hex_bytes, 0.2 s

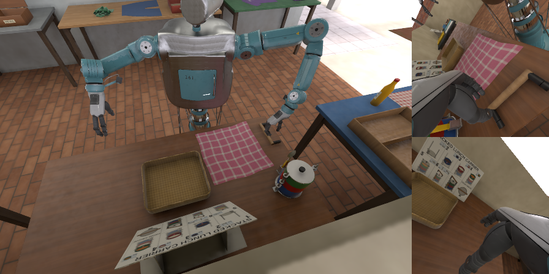R -415 588 536, -1 100 0, 1 0 -100, 96, tips 15 -12 123, 21 106 124, 4 106 125. L 386 781 660, 21 97 -12, 94 -17 31, 35, tips 15 -22 124, 21 -71 125, 4 -73 125. Base. Camera 1664, 1 79 62, 100 -1 0

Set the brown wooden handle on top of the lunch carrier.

8008008008008008000008008008008008008008008008008017DA89381798384EB1F7FF7FE7FD8008067FD8008137FA800800800
